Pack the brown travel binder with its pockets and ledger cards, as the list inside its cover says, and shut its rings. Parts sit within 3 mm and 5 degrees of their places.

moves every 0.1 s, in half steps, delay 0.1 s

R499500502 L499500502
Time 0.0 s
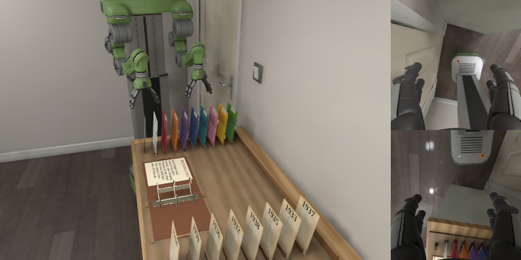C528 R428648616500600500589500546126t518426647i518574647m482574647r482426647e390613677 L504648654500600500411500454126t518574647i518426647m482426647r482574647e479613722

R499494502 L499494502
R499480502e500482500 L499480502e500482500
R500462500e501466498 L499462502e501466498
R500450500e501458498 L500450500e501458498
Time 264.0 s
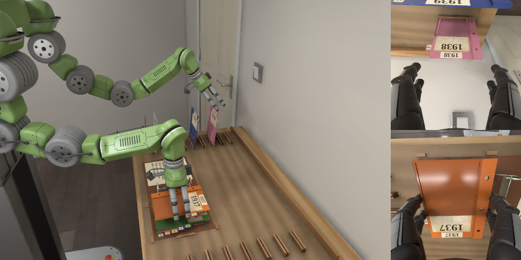C528 R485661429503600500475501597121t519432647i518568647m482569648r482431647e406605427 L523623560554583514475500597126t518576646i518424646m482425646r482575646e420604536

R499508502501500498500 L512522503
R499512502 L514530505i500499500
R497516501 L509534504
R498518499 L502532501
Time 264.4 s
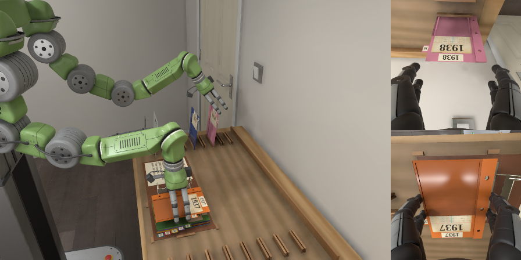C528 R485663429504600501475500597121t519432647i518568647m482569648r482431647e406606427 L526628560554583514475500597126t518577645i518423645m482423645r482577645e421604536

R497522501 L496524499
R496522499 L496516499
R497516501
R498512499
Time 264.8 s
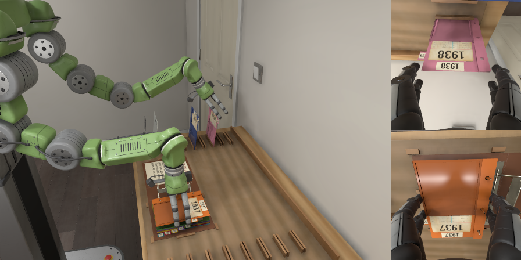C528 R485668429504600501475500597121t519432647i518568647m482569648r482431647e405608427 L526633560554583514475500597126t518577645i518423645m482423645r482577645e420606536

hold
hold
hold
Rt500504501i500495502m500496501r500504501 Lt500493501i500506501m500508501r500494501
Rt500501500i500500501m500500501r500500501 Lt500487501i500512501m500513501r500488501
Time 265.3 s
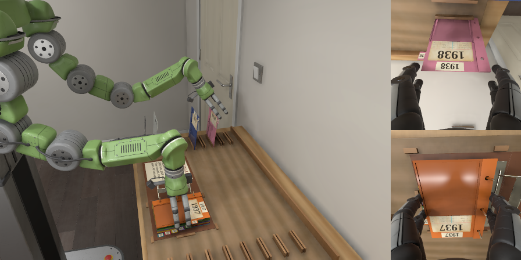C528 R485669429504600501475500597121t519432647i518569647m482569648r482431647e405608427 L526633560554583514475500597126t518576645i518423645m482423645r482577645e420606536

Rt500499500i500501500m500501500r500499500 Lt500488501i500510501
Rt500498500i500501500m500501500r500498500 Lt500497500i500506500
Rt500497500i500501500m500501500r500498500 Lt500502501i500505501m500501500r500498500
Rt500497500i500502499m500502499r500497499 Lt500499502i500509503m500505502r500495502
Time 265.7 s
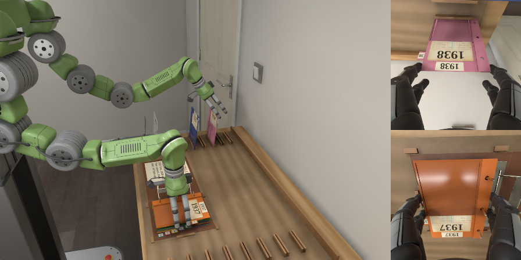C528 R485669429504600501475500597125t519429647i518571647m482571648r482429647e405608427 L526633560554583514475500597121t518568646i518431645m482436646r482565646e420606536

Rt500496499i500503499m500503499 Lt500496502i500507503
Ri500503499r500498499 Lt500493502i500508502m500505501r500495501
Rm500502499r500498499 Lt500494501m500503500
Rm500502499
Ri500501500
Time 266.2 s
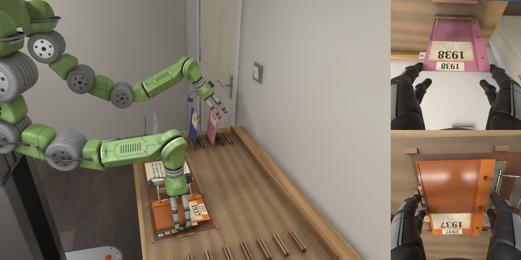C528 R485669429504600501475500597126t519425646i518574646m482574646r482426646e405608427 L526633560554583514475500597121t518569646i518432646m482442648r482559648e420606536

Rr500499500
R497496501 L494498498
R497490501 L492494497
R497478501 L488490497
R497464501 L483486496
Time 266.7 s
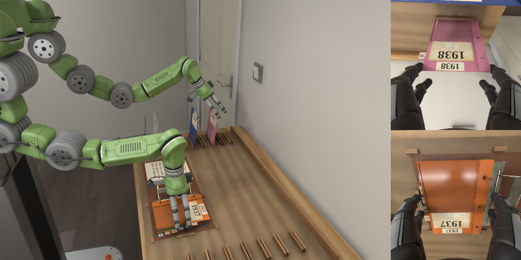C528 R485668429504600501475500597126t519425646i518575646m482575646r482425646e405608427 L525633560554583514475500597121t518569646i518432646m482442648r482559648e420606536

R497450501 L483488496
R497438501 L485490497
R498432503 L491492499
R497436505
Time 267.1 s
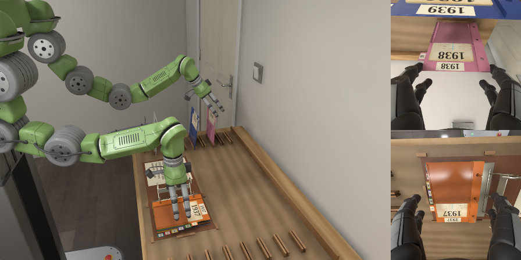C528 R485657429504600500475501597126t519425646i518575646m482575646r482425646e405604427 L522631559554583514475500597121t518569646i518432646m482442648r482559648e418607535

R497446505
R497462505
R498476503
hold
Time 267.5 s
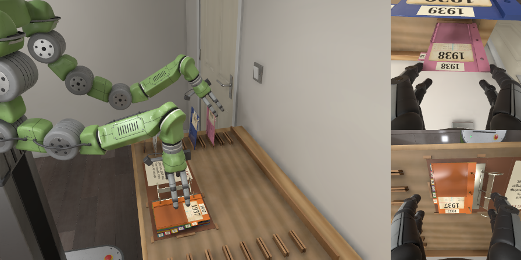C528 R485647430504600500475501597126t519425646i518575646m482575646r482425646e406599427 L522630559554583514475500597121t518569646i518432646m482442648r482559648e418607535

hold
hold
R503498507502500497500t500496498i500504498m500504498r500496498 L496494499
R510494514504500491500 L497488498
R521490526505500482500r500497498 L500480493
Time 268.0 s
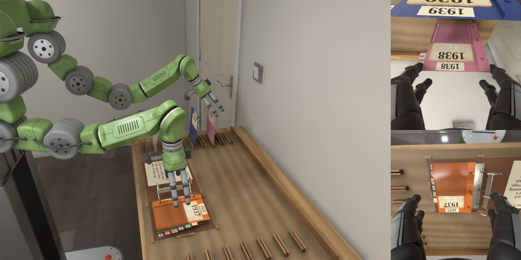C528 R485646431505600501475500597126t519424646i518576646m482576646r482424646e406599427 L522630559554583514475500597121t518569646i518432646m482442648r482559648e418607535

R529484539506500473500 L503474485
R535482548508500467500i500501499 L505470472
R538482550510500463500 L508466460501500498500
R542482553512500462500 L513462441
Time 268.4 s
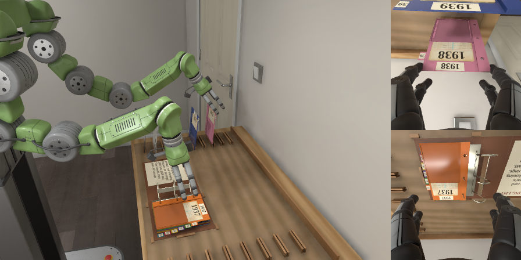C528 R492644438522598505475500597126t519421644i518579644m482579644r482421644e404602428 L523626556554583514475500597121t518569646i518432646m482442648r482559648e420606534

R543482554510500463500 L518462428502500497500
R543482554510500463500 L523464414502500497500
R542482553512500462500 L524466405502502497500
R538482555512500462500 L518464399502502497500
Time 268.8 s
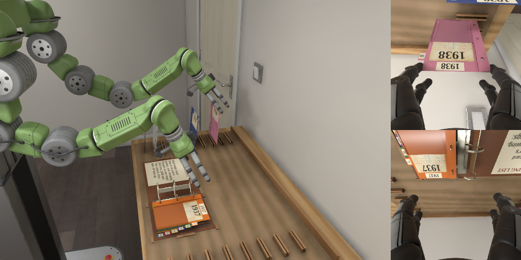C528 R502640450546588512475500597126t519421644i518579644m482579644r482421644e400607430 L527619542555582515474499597121t518569646i518432646m482442648r482559648e423602527

R529482556510500461500 L509464402502500497500
R517482560510500461500 L498460407
R506482562512500462500 L487458416499500497500
R498482564512500462500 L479456425
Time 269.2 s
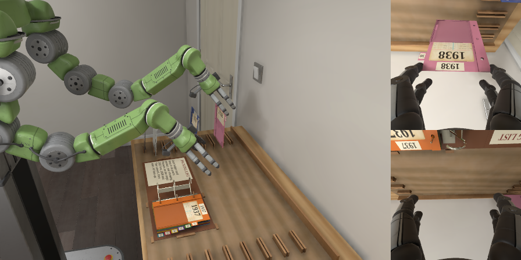C528 R510636461567572518475500597126t519421644i518579644m482579644r482421644e395613431 L530611522557581517475498597121t518569646i518432646m482442648r482559648e426598517

R492482565510500463500 L472460438
R489482565510500463500 L472466452
R491484566512500462500 L475472466
R491484566512500462500 L480480479500500500500
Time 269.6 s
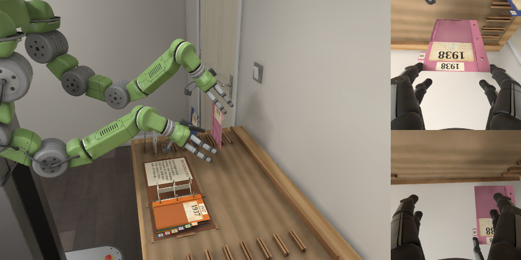C528 R509632475583551522475499597126t519421644i518579644m482579644r482421644e388618430 L525603508558580516475498597121t518569646i518432646m482442648r482559648e426596510

R491482566510500463500 L485486487
R491482566510500463500
R492482565510500463500 L496498499
R493484560509500465500
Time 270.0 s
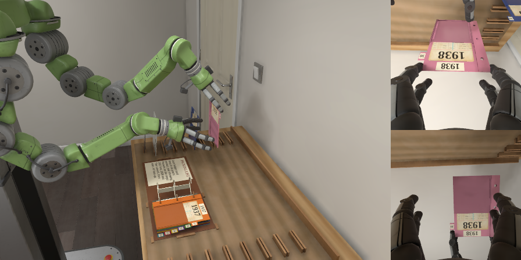C528 R508628489594526524475499597126t519421644i518579644m482579644r482421644e386623431 L522600505558580516475498597121t518569646i518432646m482442648r482559648e425595508

R493486556510500468500
R493488542507498476500
R495490525506498485500
R496494509503500492500
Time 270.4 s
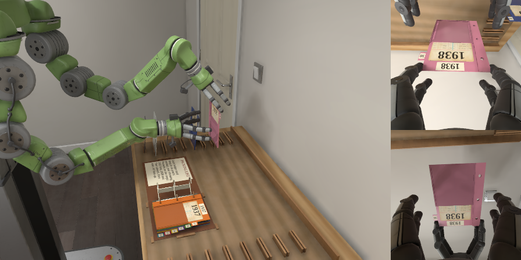C528 R508625500597503526474498597126t519421644i518579644m482579644r482421644e388628434 L523600505558580516475498597121t518569646i518432646m482442648r482559648e425595508

hold
hold
hold
R504498501t500503502i500497502m500497502r500503502
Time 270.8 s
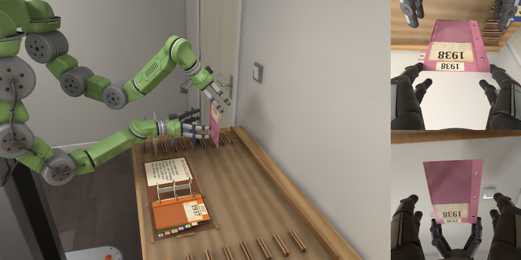C528 R507624502597500526474497597126t519421644i518579644m482579644r482421644e388629435 L522600505558580516475498597121t518569646i518432646m482442648r482559648e425595508

R512498503t500505502i500495502m500495502r500505502
R523498506497500501500t500506502i500494502m500493502r500506502
R530498506t500501500i500498501m500497501r500502501
R534496506i500501500m500502500r500499500
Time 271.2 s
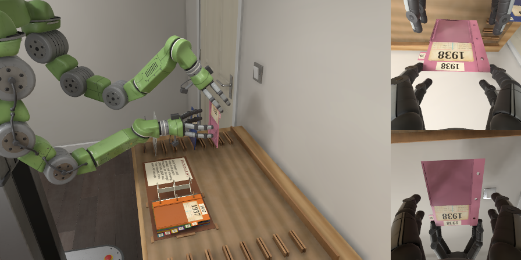C528 R510624502597500526474498597126t519426646i518575646m482574646r482425646e391628436 L523600505558580516475498597121t518569646i518432646m482442648r482559648e425595508

R533498508499500502500
R524498507
R515496503
R506498502
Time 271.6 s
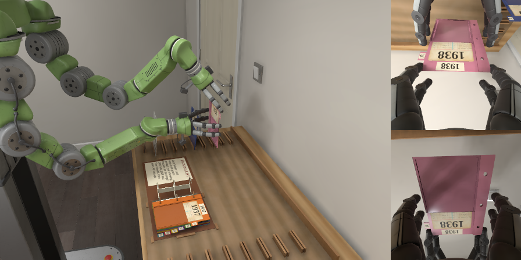C528 R517624504597501526474499597126t519424646i518576646m482576646r482424646e396627440 L523600505558580516475498597121t518569646i518432646m482442648r482559648e425595508

hold
hold
hold
R496498499499502502500
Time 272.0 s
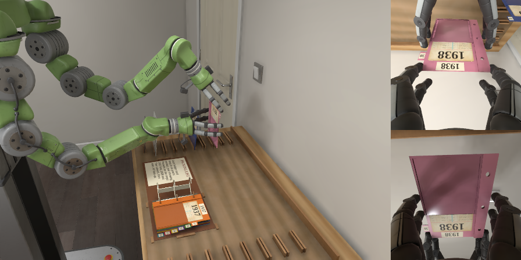C528 R518623504597501526474499597126t519424646i518576646m482576646r482424646e397626440 L523600505558580516475498597121t518569646i518432646m482442648r482559648e425595508

hold
R493498500498500503500
hold
R496498499
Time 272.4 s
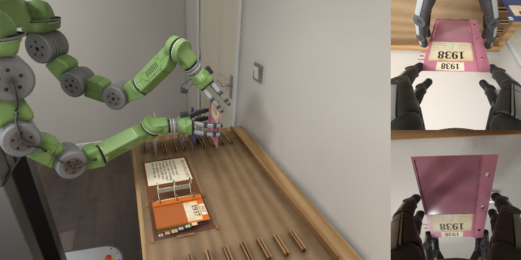C528 R518624504597503525475499597126t519424646i518576646m482576646r482424646e396626440 L523600505558580516475498597121t518569646i518432646m482442648r482559648e425595508

hold
hold
R497498501t500507501i500495501m500493501r500505501
Ri500489501r500511501
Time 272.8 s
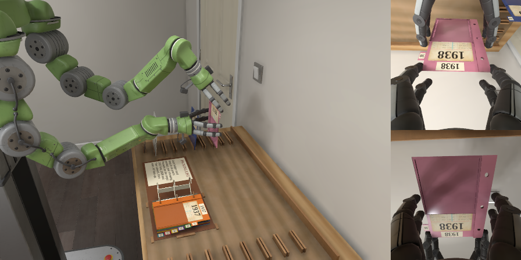C528 R517624504597503525475499597126t519424646i518576646m482576646r482424646e396626440 L523600505558580516475498597121t518569646i518432646m482442648r482559648e425595508

Rt500506501i500493501r500506501
Rt500504500i500495500m500496500r500502500
Rt500501501i500495502m500497501r500505502
Rt500505502i500489503m500491503r500512503
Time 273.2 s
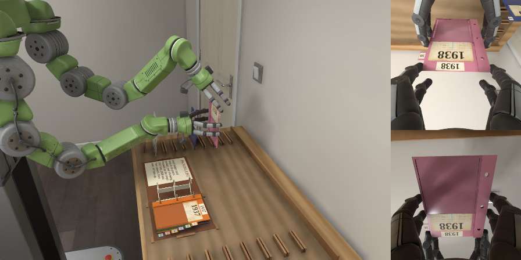C528 R517624504597503525475499597122t519431646i518569646m482569647r482430646e396626440 L523600505558580516475498597121t518569646i518432646m482442648r482559648e425595508

Rt500507502i500487503m500489503r500514503
Rt500507502i500488503m500490503r500513503
hold
Rr500512503
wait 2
Lt500498501i500504501
Lt500501500i500500501
Li500499500m500499500r500501500
Lt500501500i500499500m500498500r500502500
Lt500502500i500498500m500497500r500503500
Lt500503500i500497500m500496500r500504500
Lt500506499i500493499m500487499r500512499
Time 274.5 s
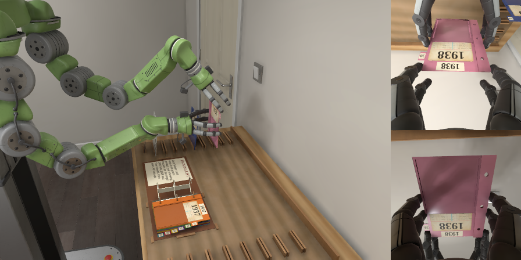C528 R517624504597503525475499597121t519431647i518568647m482568648r482431647e396626440 L523600505558580516475498597126t518572646i518430646m482441648r482560648e425595508

Lt500504500i500496500m500487499r500512499
Lt500501500m500490498r500509498
Lr500504499
hold
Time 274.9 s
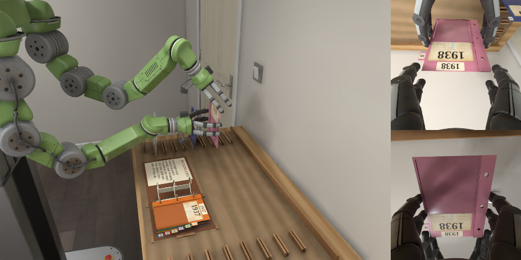C528 R517624504597503525475499597121t519431647i518568647m482568648r482432647e396626440 L523600505558580516475498597126t518577646i518424645m482427647r482573647e425595508

Lm500499500
R497502498 L497494501t500499500m500499500
R496508495 L496488502
R493514486499500504500 L490484510
R492520473497500512500 L481488524
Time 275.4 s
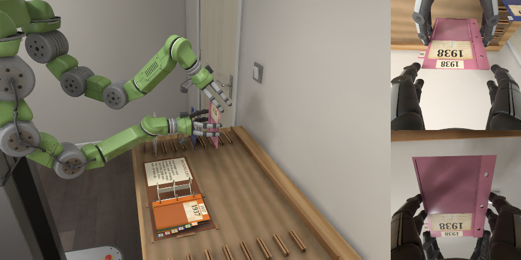C528 R517624503597503525475499597121t519431647i518568647m482568648r482432647e396626440 L522599505558580516475498597126t518575646i518424646m482425646r482575646e425595508

R489520456495502521500e485494480 L468506543501500498500i500501500
R489516442492502529500e484488477 L456526562
R489512434491500535500 L448544573
R489510432490500537500 L446552579499500497500
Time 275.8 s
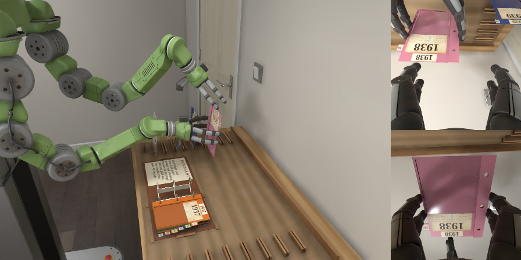C528 R516629495596517524476499597121t519431647i518568647m482568648r482432647e392625436 L517601513559579517475498597126t518575646i518425646m482425646r482575646e421600513

R489512432490500537500 L445558581e446566540
R490510430491500538500 L445556581499498497500e444562539
R490510430490500539500 L447556578
R490510430490500539500 L450558580
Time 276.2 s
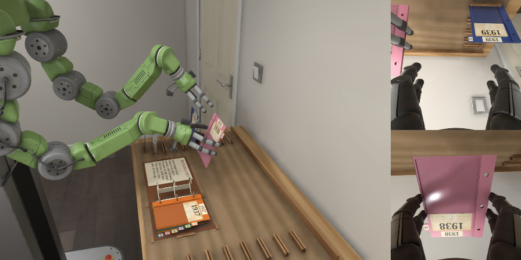C528 R514632480587543522476499597121t519431647i518568647m482568648r482432647e391621432 L506612530560578516475499597126t518575646i518425646m482425646r482575646e409613521

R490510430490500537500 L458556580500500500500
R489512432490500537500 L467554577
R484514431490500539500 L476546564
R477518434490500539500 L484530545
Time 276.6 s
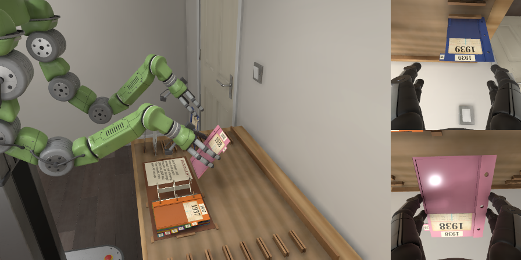C528 R511635465573566519475500597121t519431647i518568647m482568648r482432647e395616431 L497624546561578516475500597126t518575646i518425646m482425646r482575646e398621528

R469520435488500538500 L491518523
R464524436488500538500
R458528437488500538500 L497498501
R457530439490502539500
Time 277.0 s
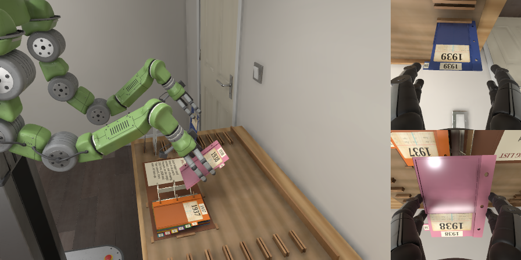C528 R505640452552584514474500597121t519431647i518568647m482568648r482432647e400611430 L496629553561578516475500597126t518575646i518425646m482425646r482575646e395623530

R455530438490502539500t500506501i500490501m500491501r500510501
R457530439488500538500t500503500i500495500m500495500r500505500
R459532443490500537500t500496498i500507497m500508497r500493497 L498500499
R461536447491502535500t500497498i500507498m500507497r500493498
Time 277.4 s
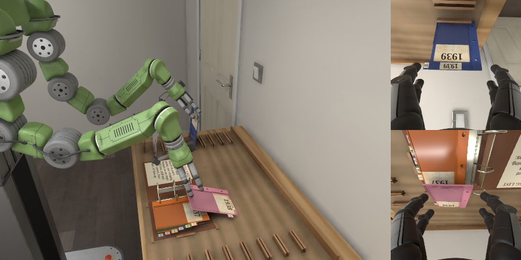C528 R495647439527596507474500597100t519439649i518555649m482557650r482445649e404607428 L495629553560578516475500597126t518575646i518425646m482425646r482575646e395623530

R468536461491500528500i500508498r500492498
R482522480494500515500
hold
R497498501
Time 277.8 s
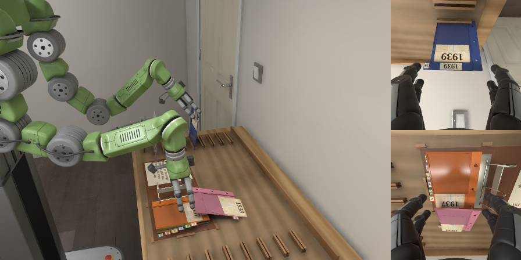C528 R489654431508600502475500597111t519436647i518563647m482563647r482437647e407605427 L496629552560578516475500597126t518575646i518425646m482425646r482575646e394623530

hold
R502500501t500495500i500505500m500505500r500495500
R508500503501500503500t500491500i500510500m500511500r500489500
R518502505498502506500t500488498i500512498m500513498r500487498
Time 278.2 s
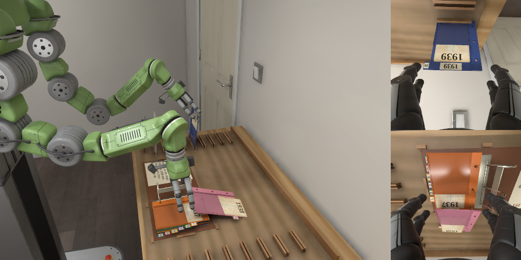C528 R489654431508600502475500597114t519435647i518565647m482565647r482435647e408605427 L495629553561578516475500597126t518575646i518425646m482425646r482575646e394623530

R532502510498504511500r500492498
R547504513497504515500
R559506516496504517500i500502499
R567508519495504518500
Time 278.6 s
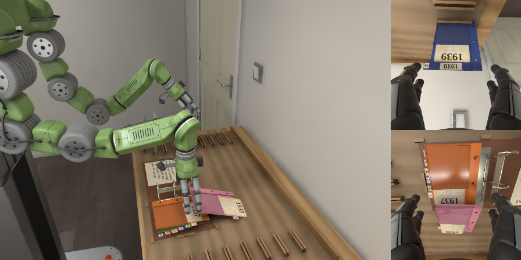C528 R495655432500600501477500597126t519423645i518576645m482577645r482423645e418601428 L495629553561578516475500597126t518575646i518425646m482425646r482575646e395623530

R569508520494506520500
R562504518495506518500
R552502516497504515500
R537502510498504511500e573462511 Le502498501
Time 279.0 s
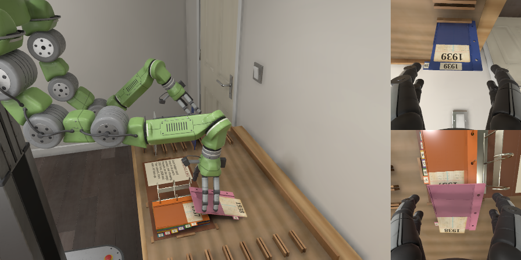C528 R509657436485599497480500598126t519423645i518577644m482578645r482423645e441589431 L496629553560578516475500597126t518575646i518425646m482425646r482575646e394623530

R523500506498502506500e546480507 Le502496501
R511500502
hold
R497498501
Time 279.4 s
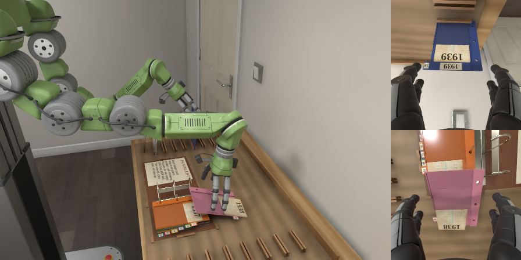C528 R515658438479598496482500598126t519423645i518577644m482578645r482422645e452583433 L496629553560578516475500597126t518575646i518425646m482425646r482575646e394622530

hold
hold
R497502501
R496508499
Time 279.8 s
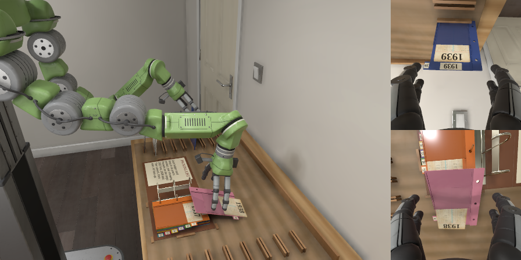C528 R515658438479598496482500598126t519423645i518577644m482578645r482422645e452583433 L495629553560578516475500597126t518575646i518425646m482425646r482575646e394622530

R496516499
R496522499503500499500
R496526499
R496530499502498501500
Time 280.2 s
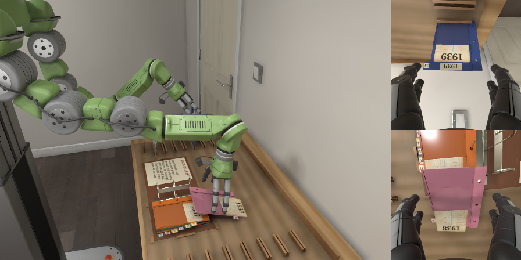C528 R515661438479598497482499598126t519423645i518577644m482578645r482422645e452584433 L495629553560578516475500597126t518575646i518425646m482425646r482575646e394622530

R496530499502498501500
R494526501503498499500
R493518500
R494510498
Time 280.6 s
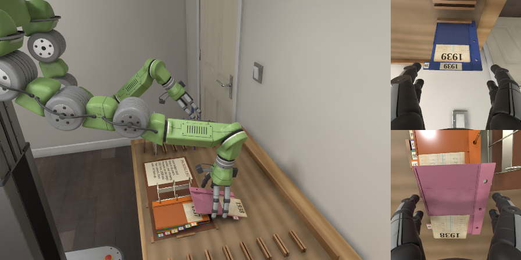C528 R515668438478598498481498598126t519423645i518577644m482578645r482422645e454585433 L496629553560578516475500597126t518575646i518425646m482425646r482575646e394622530

R496504499
hold
hold
hold
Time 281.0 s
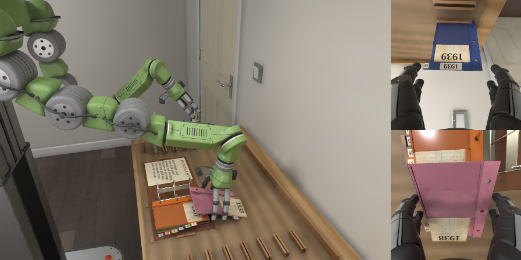C528 R515669438479598498480497598126t519423645i518577644m482578645r482422645e454585433 L496629553560578516475500597126t518575646i518425646m482425646r482575646e394622530

hold
hold
R493494500
R491494499
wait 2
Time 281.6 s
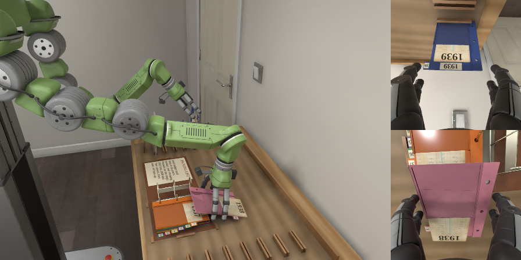C528 R515669438479598498480498598126t519423645i518577644m482578645r482422645e454586432 L495629553560578516475500597126t518575646i518425646m482425646r482575646e394622530

hold
Rt500505502i500499501m500496502r500504502
Rt500511502i500493502m500490502r500510502
Rt500512501i500489502m500487501r500513501
Rt500508500i500490501m500494500r500506500
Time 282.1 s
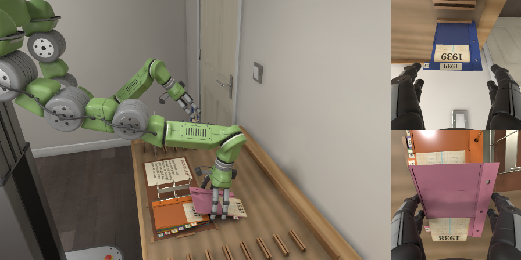C528 R515669438479598498480498598126t519431647i518574646m482571647r482429647e454586432 L496629553560578516475500597126t518575646i518425646m482425646r482575646e394622530

Rt500496500i500497500m500501500r500498500
Rt500500502i500495503m500493503r500506503
Rt500506503i500490504m500487504r500514504
Ri500491503
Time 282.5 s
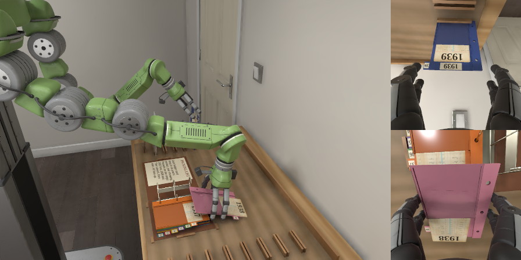C528 R515669438479598498480498598123t519430647i518569647m482569647r482431647e454586432 L495629553560578516475500597126t518575646i518425646m482425646r482575646e394622530

hold
Ri500491502
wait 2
R497494501501500496500
R497490501502500489500
R496482499504502481500
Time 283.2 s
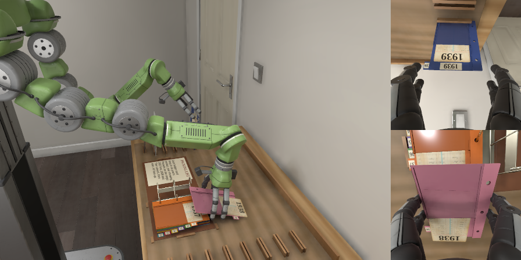C528 R515669438480598498480498598121t519431647i518569647m482568647r482432647e453587432 L496629553560578516475500597126t518575646i518425646m482425646r482575646e394622530

R494474498505502475500
R494470498506502470500
R496468499506500466500
R496468499508500464500
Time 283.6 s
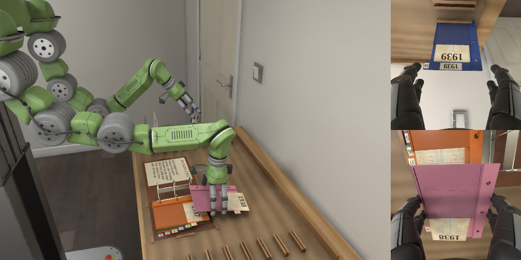C528 R515664438497600502481498598121t519431647i518569647m482568647r482432647e440598431 L495629553560578516475500597126t518575646i518425646m482425646r482575646e394622530

R497470501508500464500
R496474502506500463500
R494476501506498463500
R493476503508498464500
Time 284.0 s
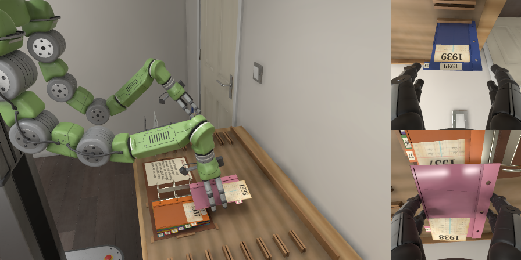C528 R516658438523597507480498598121t519431647i518569647m482568647r482432647e424608429 L495629553560578516475500597126t518575646i518425646m482425646r482575646e394622530

R494474501508498464500
R494476501506498463500
R494476501506498463500
R494476501506498463500
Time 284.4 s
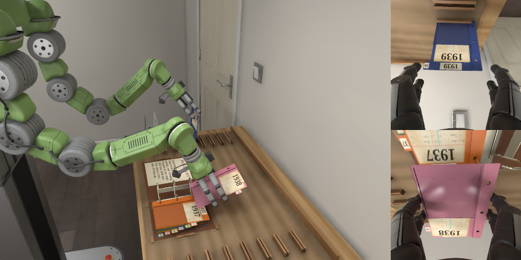C528 R516653439547587512478499598121t519431647i518569647m482568647r482432647e410616428 L495629553560578516475500597126t518575646i518425646m482425646r482575646e394622530

R496476502508498464500
R496476502508498464500
R494476501506498463500
R496478499505500465500
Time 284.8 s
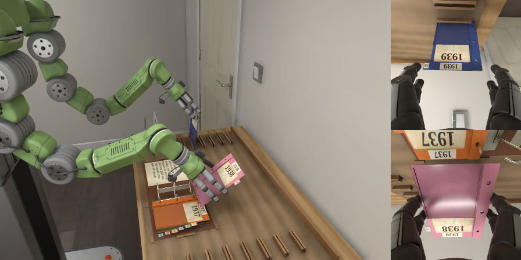C528 R516648439568572516477500597121t519431647i518569647m482568647r482432647e398621427 L495629553560578516475500597126t518575646i518425646m482425646r482575646e394622530

R494482501506500470500
R497486501504500476500
R497490501503500485500
hold
